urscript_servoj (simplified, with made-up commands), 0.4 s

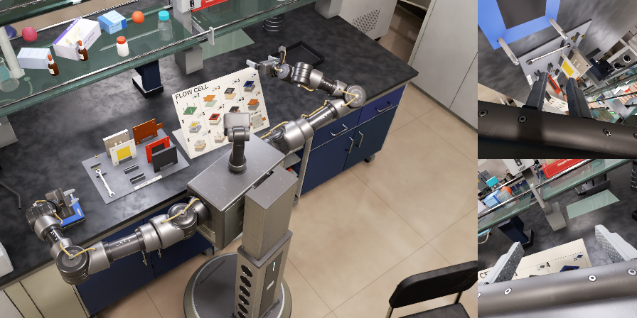R joints 61 113 -19 139 -61 -16 -28, 404 -540 367, 93 -22 -29, -28 -94 -18, 110. L joints 94 76 -92 90 -46 43 0, 551 415 137, 34 -78 -52, 67 -19 72, 29. Torso joints 649. Base. Camera -672 852 1710, 42 -50 -76, -74 -67 3
right: servoj([1.0606, 1.9769, -0.3383, 2.4335, -1.0690, -0.2797, -0.4918])
right: rq_move(0)
left: servoj([1.6467, 1.3195, -1.6132, 1.5728, -0.8001, 0.7493, -0.0037])
left: rq_move(187)
set_torso([0.649])
set_base([0.000, 0.000, 0.0000])

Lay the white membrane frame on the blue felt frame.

right: servoj([1.0628, 1.9769, -0.3408, 2.4325, -1.0681, -0.2787, -0.4935])
left: servoj([1.7291, 0.9902, -1.6050, 1.4261, -1.0240, 0.7058, 0.2300])
set_base([0.000, 0.000, 0.0003])
